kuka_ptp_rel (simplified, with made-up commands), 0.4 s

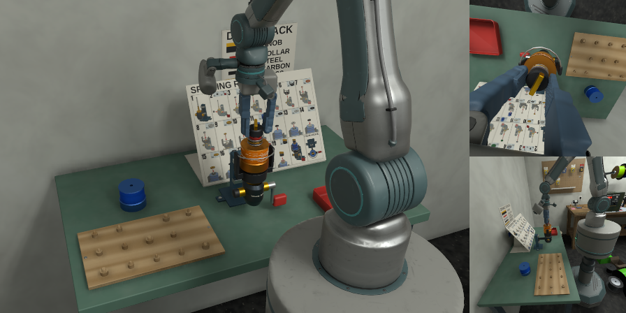R joints -26 14 122 0 43 16, 417 186 272, 1 0 -100, -17 99 0, 36. Torso joints 253. Base. Camera -631 266 836, 85 -4 -52, -3 -100 2

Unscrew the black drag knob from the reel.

PTP_REL {A1 0.59, A2 -1.37, A3 1.99, A4 0.36, A5 -0.42, A6 -48.99}
GRIP(27.3)
